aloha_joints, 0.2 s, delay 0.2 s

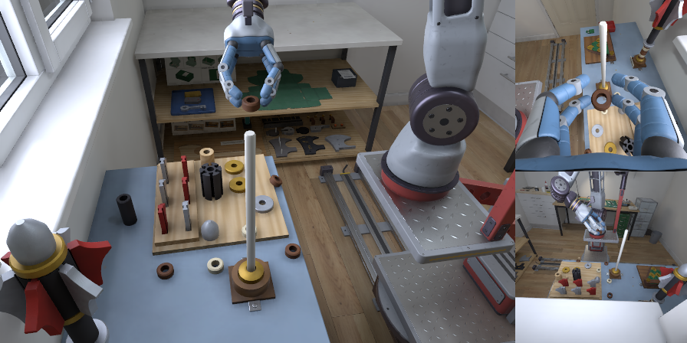R joints 25 8 118 48 80 -38, 703 16 370, 8 77 -64, 99 -11 -1, 31, tips 18 -24 147, 18 23 147, -18 24 146, -18 -23 147. Torso joints 364. Base. Camera 790 617 686, -13 -77 -63, -99 16 1
[0.431, 0.133, 2.068, 0.836, 1.395, -0.667, 0.24, 0.018, -0.024, 0.147, 0.018, 0.023, 0.147, -0.018, 0.024, 0.146, -0.018, -0.023, 0.147, 0.364, 0.000, 0.000, 0.000]

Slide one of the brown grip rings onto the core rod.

[0.239, 0.065, 2.008, 0.896, 1.368, -0.470, 0.25, 0.018, -0.023, 0.147, 0.018, 0.024, 0.147, -0.018, 0.022, 0.147, -0.018, -0.022, 0.146, 0.364, 0.000, 0.000, 0.000]
